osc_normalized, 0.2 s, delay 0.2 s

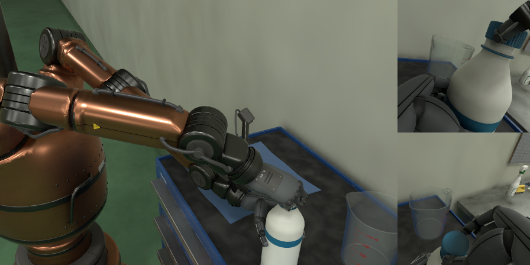R 767 -163 201, 18 54 -82, 95 -31 0, 18, tips 13 17 104, 13 59 105, 6 37 54, -8 34 49. L 767 -159 94, 52 -77 -37, -83 -55 -1, 63, tips 13 -1 104, 17 -76 106, 3 -76 105, -11 -76 102. Camera 796 -711 645, -30 81 -51, 94 35 -1

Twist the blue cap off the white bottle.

[-0.002, -0.004, 0.054, 0.000, 0.003, 0.002, 0.89, -0.003, -0.019, 0.003, -0.004, 0.022, 0.006, 0.000, 0.000, 0.000, -0.006, 0.005, -0.004, 0.000, 0.000, 0.000, 0.000, 0.000, 0.000, -0.19, 0.000, 0.000, 0.000, 0.000, 0.000, 0.000, 0.000, 0.000, 0.000, 0.000, 0.000, 0.000]
